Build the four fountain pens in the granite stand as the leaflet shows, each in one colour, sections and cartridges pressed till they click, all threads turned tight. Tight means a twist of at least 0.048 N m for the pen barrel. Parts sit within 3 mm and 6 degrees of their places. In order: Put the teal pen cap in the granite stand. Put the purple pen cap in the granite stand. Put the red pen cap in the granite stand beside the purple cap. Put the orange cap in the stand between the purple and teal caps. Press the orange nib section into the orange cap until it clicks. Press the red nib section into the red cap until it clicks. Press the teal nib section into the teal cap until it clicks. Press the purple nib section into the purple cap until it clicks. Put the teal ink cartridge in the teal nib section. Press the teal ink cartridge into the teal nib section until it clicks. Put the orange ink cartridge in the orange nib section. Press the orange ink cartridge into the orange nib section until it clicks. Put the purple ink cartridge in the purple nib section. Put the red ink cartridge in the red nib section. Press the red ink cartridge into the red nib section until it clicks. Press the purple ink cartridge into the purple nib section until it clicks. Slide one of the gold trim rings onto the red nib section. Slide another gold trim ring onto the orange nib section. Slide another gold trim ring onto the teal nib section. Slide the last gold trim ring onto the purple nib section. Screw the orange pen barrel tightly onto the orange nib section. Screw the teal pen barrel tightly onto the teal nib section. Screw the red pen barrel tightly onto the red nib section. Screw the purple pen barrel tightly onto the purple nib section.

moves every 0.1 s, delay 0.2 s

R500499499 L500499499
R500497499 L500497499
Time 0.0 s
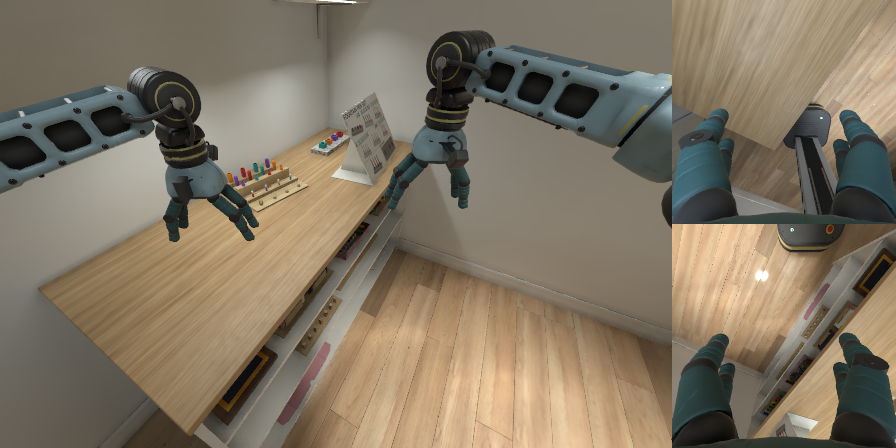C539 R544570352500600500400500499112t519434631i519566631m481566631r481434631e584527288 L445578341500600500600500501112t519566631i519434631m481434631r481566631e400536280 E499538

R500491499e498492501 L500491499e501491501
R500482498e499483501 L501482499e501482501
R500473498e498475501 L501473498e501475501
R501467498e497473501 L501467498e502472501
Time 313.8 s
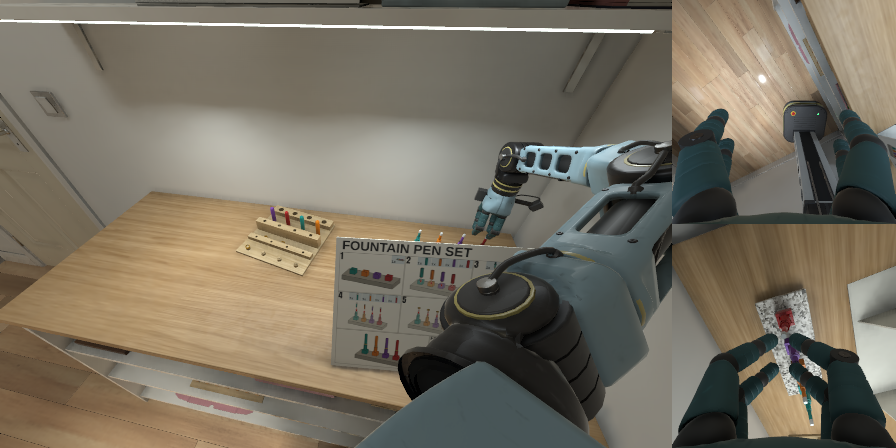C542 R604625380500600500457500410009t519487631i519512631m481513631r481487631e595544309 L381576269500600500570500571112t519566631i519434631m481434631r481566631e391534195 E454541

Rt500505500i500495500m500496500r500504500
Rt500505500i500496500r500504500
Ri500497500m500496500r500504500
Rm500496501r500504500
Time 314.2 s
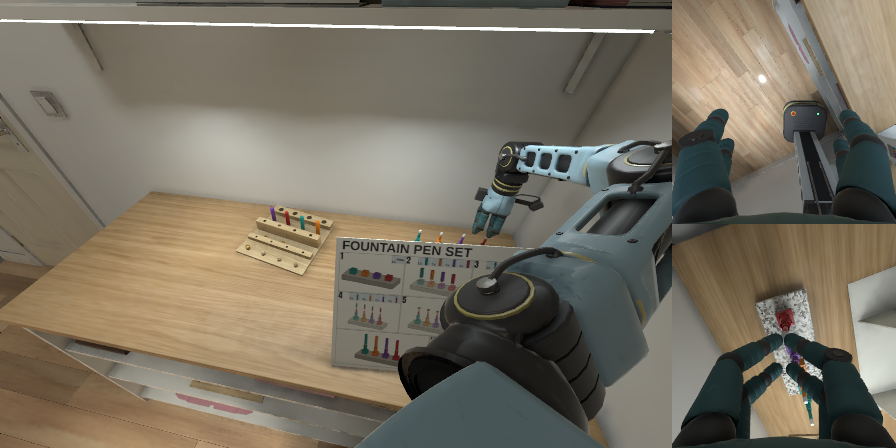C542 R604625380499600500457500410000t519493631i519507631m481509631r481492631e595544309 L381576269500600500570500571112t519566631i519434631m481434631r481566631e391534194 E454541

Rt500503499i500495498m500497499r500503499
Rt500505498i500492497m500495498r500505498
Rr500506497
hold
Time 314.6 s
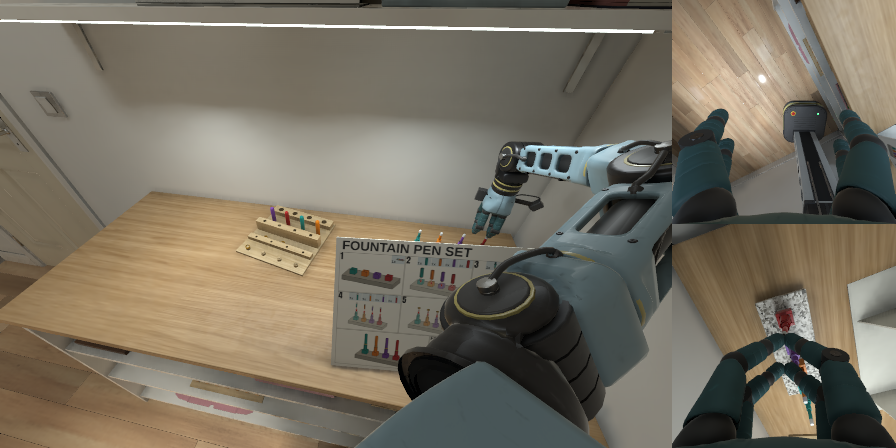C542 R604625380499600500457500410000t519494631i519506632m481507631r481494631e595544309 L381576269500600500570500571112t519566631i519434631m481434631r481566631e391534194 E454541

hold
R500501499r500505498
R500503499m500496498
R500505499t500504498
R499505499r500504498
R499504499i500494497
R499504498t500507497i500489495m500491496r500509496
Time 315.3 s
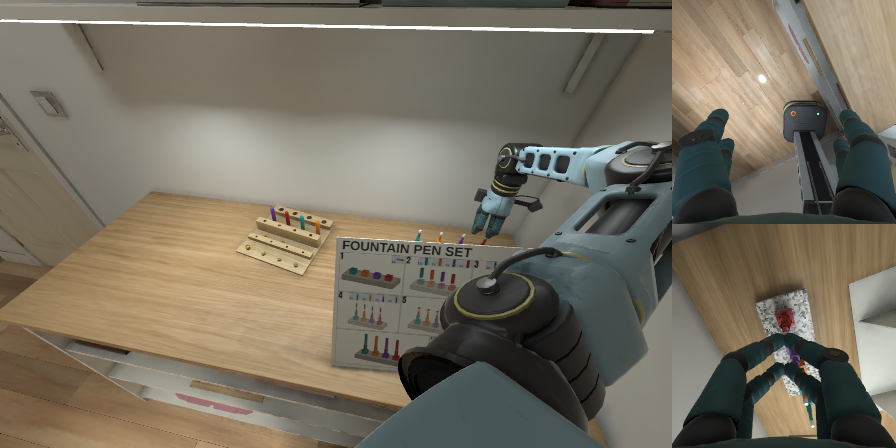C542 R604626381499600500457500410000t519494631i519506632m481507631r481494631e595544309 L381576269500600500570500571112t519566631i519434631m481434631r481566631e391534195 E454541

R499506498t500515492i500478487m500480489r500520488
R499507498t500511495i500484492m500486493r500514493
R498508498t500507497i500489495m500492496r500508496
R498509498t500508497i500488495m500491496r500509496
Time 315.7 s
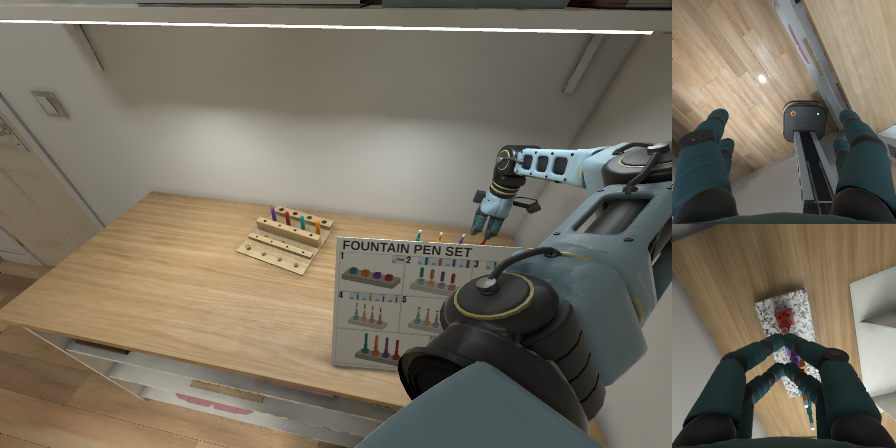C542 R604627381500600500457500410000t519495631i519505631m481506630r481495630e595544310 L381576270500600500570500571112t519566631i519434631m481434631r481566631e391534195 E454541

R499510499i500487494m500490495r500511495
R499511500t500509496i500485493m500488494r500512494
R500510500t500510495i500484492m500487493r500514493
R500511499t500507497i500489495m500492496r500509496
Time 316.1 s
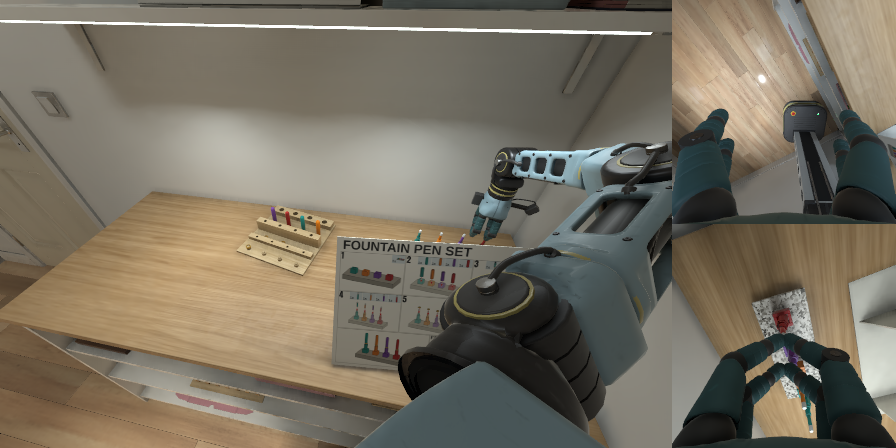C542 R603628381500600500457500410000t519495631i519506631m481506631r481495631e595545310 L381577270500600500570500571112t519566631i519434631m481434631r481566631e392534195 E454541

Ri500488495
Rt500506498i500490496m500493497r500508497
R500511500
R500511499t500507498i500488496m500490496r500510496
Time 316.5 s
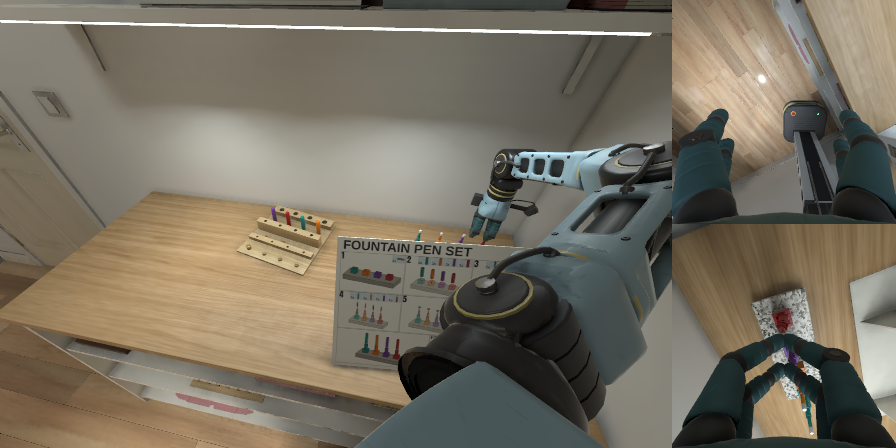C542 R603629381501600500457501410000t519495630i519505630m481506631r481494631e595545311 L381577270500600500570500571112t519566631i519434631m481434631r481566631e392535196 E454541

Rt500509497i500487495m500489495r500511495
hold
Rt500507497i500489495m500490495r500510495
Rt500508497i500487494m500489495r500511494
Rt500509497i500486494m500488494r500512494
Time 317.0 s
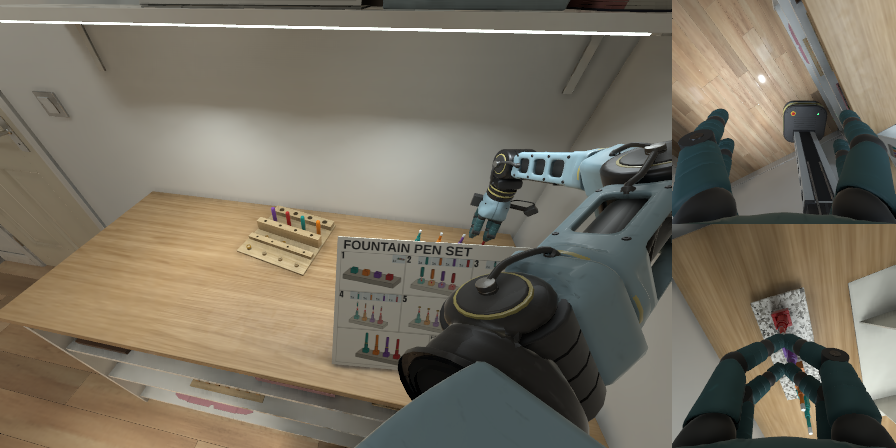C542 R603628381501600500457501410000t519495630i519506631m481506631r481495631e596544311 L381577270500600500570500571112t519566631i519434631m481434631r481566631e392535196 E454541

R501509500t500510496i500484493m500487493r500513493
R501499500t500506499i500490497m500493497r500507497e502501497
R498489501e503499495
R485485504t500507497i500489495m500492496r500508496e502498496
R470485505t500508496i500487494m500490495r500510495
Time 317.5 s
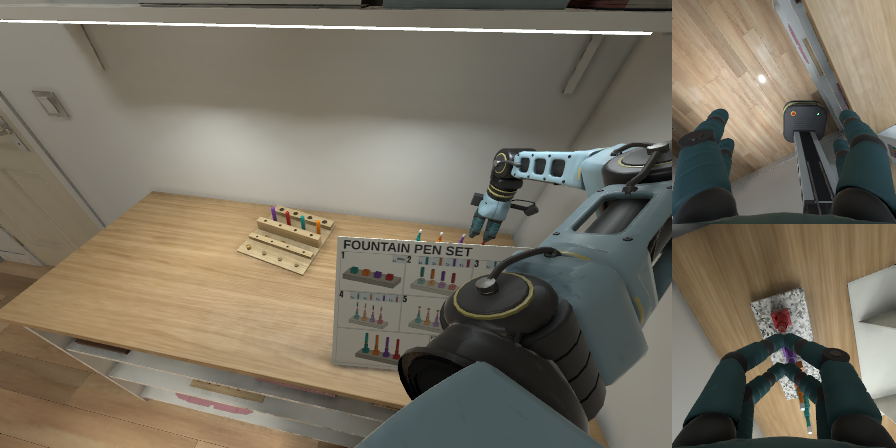C542 R602627380500600500457500410000t519495631i519506632m481506631r481495631e595544309 L381576270500600500570500571112t519566631i519434631m481434631r481566631e391534195 E454541

R461492504t500509496i500486493m500489495r500511495
R462499503t500510495i500484492m500488494r500513493
R475504502i500483491m500486493r500514493
R488507501t500511495i500482491m500485493r500515493
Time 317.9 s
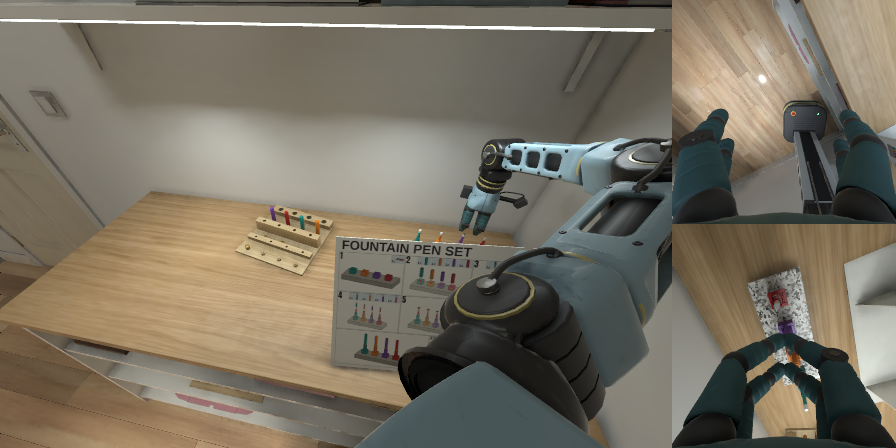C542 R590624382500600500457500410000t519495631i519506632m481506630r481495631e595543309 L381576269500600500570500571112t519566631i519434631m481434631r481566631e391534195 E454541

R498506500500500500500t500512494i500481490m500484492r500516492
R501505499t500513494i500480489m500483491r500517491
R501504499
R501505499t500514493i500477487m500481489r500519489
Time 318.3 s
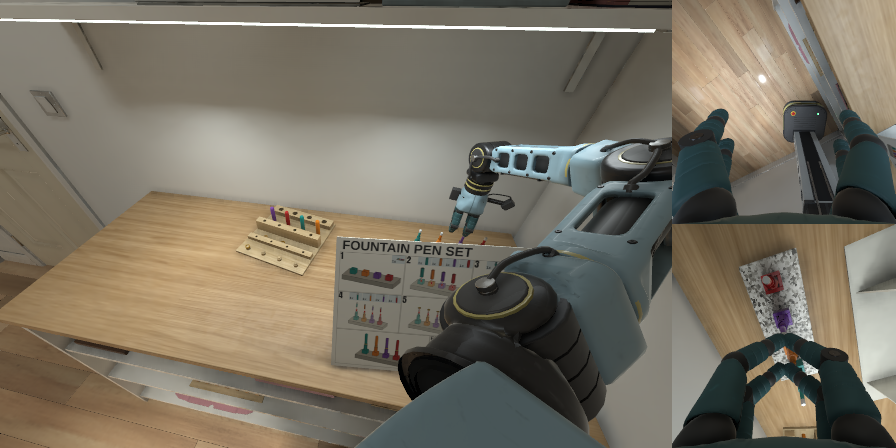C542 R588626382500600500457500410000t519495631i519506632m481506630r481495631e594544310 L381576269500600500570500571112t519566631i519434631m481434631r481566631e391534194 E454541

R501507500t500515492i500476486m500480488r500520488
R500508501i500475485m500479488r500522487
R500509502t500516491i500474484m500478487r500523486
R500510502t500516491i500473483m500477486r500524485
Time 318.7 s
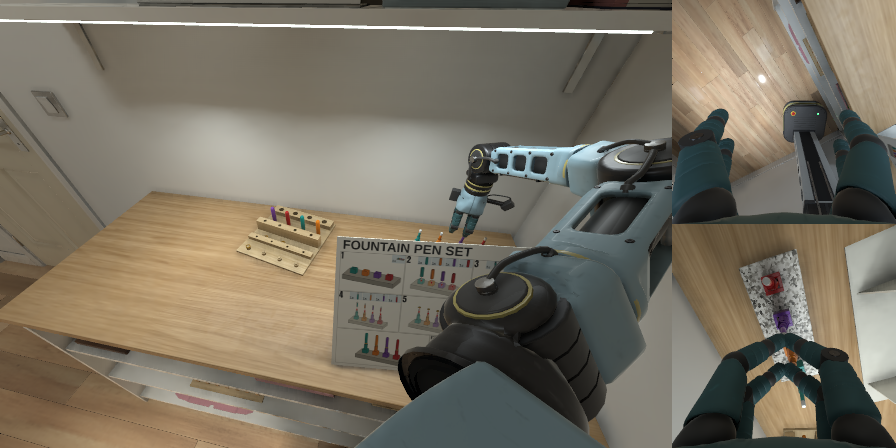C542 R589627383501600500457500410000t519496630i519506632m481506630r481495631e594545312 L381576270500600500570500571112t519566631i519434631m481434631r481566631e392534195 E454541

R500512503t500517490i500472482m500476485r500525484
R500513502i500471481m500475484r500525483
R501514502t500518490i500470480m500474483r500526482
R501515502i500469479m500473482r500527481
